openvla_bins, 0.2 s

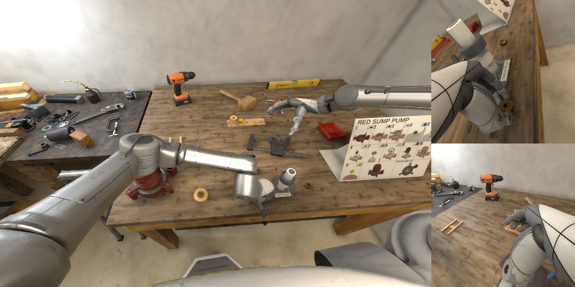R 255 -87 637, -59 65 48, -31 -73 61, 104, tips 8 -18 128, 25 121 130, 6 121 130, -12 122 126. L 204 244 677, 5 70 71, -83 43 -37, 20, tips 16 -32 134, 25 -69 135, 6 -68 134, -11 -43 68. Base. Camera 689, 0 -65 -76

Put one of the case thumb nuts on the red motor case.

128 128 128 128 128 128 255 128 128 128 128 128 128 128 128 128 128 128 128 129 123 123 128 128 128 13 128 128 128 128 128 128 128 128 128 128 128 127 128 128 128
